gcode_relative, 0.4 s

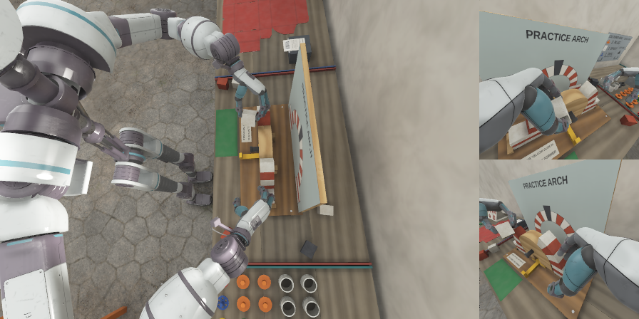R 503 -220 215, -23 59 -77, 93 36 0, 74, tips 22 10 153, 30 105 155, 6 105 155. L 518 98 258, -15 -64 -75, -97 23 0, 49, tips 21 -21 153, 30 -90 154, 5 -90 154. Base. Camera 557 -330 1024, -10 30 -95, 99 -2 -11

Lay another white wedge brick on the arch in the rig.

T1 G91 G1 X-50.3 Y-64.5 Z-48.5 A-2.0 B-1.1 C15.7 S74.4
T2 G91 G1 X49.1 Y8.3 Z-15.9 A-6.4 B0.4 C9.4 S34.2
